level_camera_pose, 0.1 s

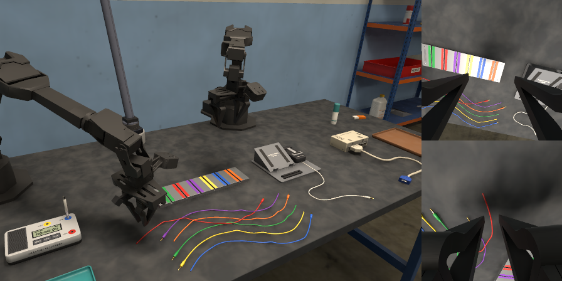R -144 492 610, 7 99 8, -75 0 66, 21. L 64 357 905, -5 100 1, 76 3 65, 66. Camera 539, 1 42 91, 100 -3 0
R464623402507599508425500566021 L516589476495600501576503565066

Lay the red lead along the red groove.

R464624402507599508425500566021
